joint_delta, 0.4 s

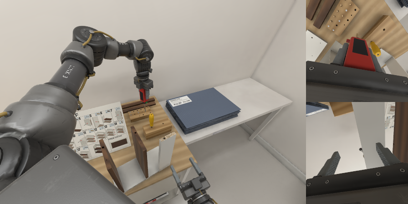R joints 19 24 -83 105 28 -4 23, 402 65 164, 59 81 0, -81 59 1, 90. L joints 105 37 -126 69 -68 21 -65, 613 423 272, 1 -1 -100, -13 -99 1, 42. Torso joints 931. Base. Head 32 42. Camera 121 46 773, 63 40 -67, 54 -84 0

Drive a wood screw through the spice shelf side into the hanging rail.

R500501500500500500500500 L445547486365508524496490 B500500500
